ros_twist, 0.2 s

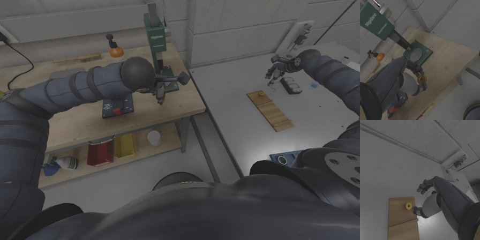R 568 -632 875, 0 0 -100, 90 -43 0, 45, tips 15 17 125, 23 76 125, 7 77 125, -10 40 66, -22 39 60. L 452 -1 985, 0 0 -100, -98 18 0, 23, tips 15 -26 125, 24 -64 125, 6 -64 125, -10 -43 56, -22 -42 51. Base. Camera 117 -13 1357, 50 -10 -86, -19 -98 0

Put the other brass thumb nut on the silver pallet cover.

right_twist: {linear: {x: -0.020, y: -0.043, z: -0.184}, angular: {x: 0.02, y: 0.01, z: -0.33}}
right_gripper: {position: 0.044}
right_thumb: {thumb_x: 0.000, thumb_y: 0.000, thumb_z: 0.000}
right_index: {index_x: 0.000, index_y: 0.000, index_z: 0.000}
right_middle: {middle_x: 0.000, middle_y: 0.000, middle_z: 0.000}
right_ring: {ring_x: 0.000, ring_y: 0.000, ring_z: 0.000}
right_little: {little_x: 0.000, little_y: 0.000, little_z: 0.000}
left_twist: {linear: {x: 0.000, y: 0.000, z: 0.000}, angular: {x: 0.00, y: 0.00, z: 0.00}}
left_gripper: {position: 0.008}
left_thumb: {thumb_x: 0.000, thumb_y: 0.000, thumb_z: 0.000}
left_index: {index_x: 0.000, index_y: 0.000, index_z: 0.000}
left_middle: {middle_x: 0.000, middle_y: 0.000, middle_z: 0.000}
left_ring: {ring_x: 0.000, ring_y: 0.000, ring_z: 0.000}
left_little: {little_x: 0.000, little_y: 0.000, little_z: 0.000}
cmd_vel: {linear: {x: 0.000, y: 0.000}, angular: {z: 0.00}}
